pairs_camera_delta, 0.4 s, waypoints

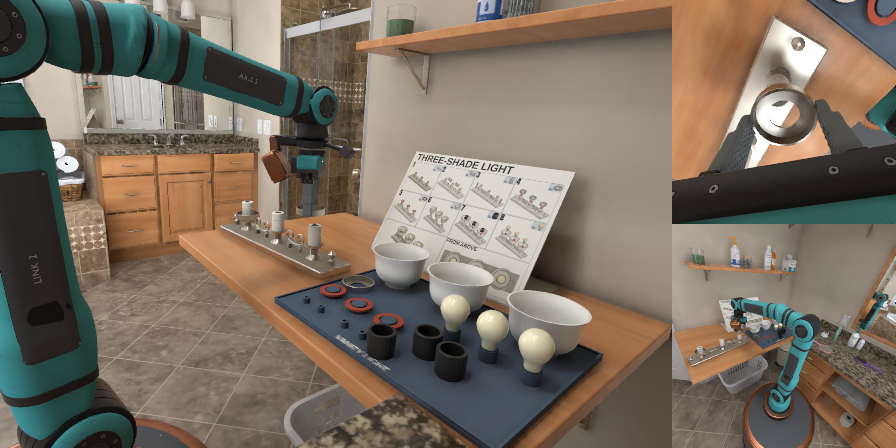R -59 -39 938, -4 97 26, -11 25 -96, 66. Base. Camera 1156, 5 -96 -26

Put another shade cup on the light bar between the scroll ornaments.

position x=-91 y=-18 z=+114 rotation rx=+0.0 ry=+0.9 rz=+0.5 grip=-10 | base forward=+0 left=+0 turn_left=+0.0
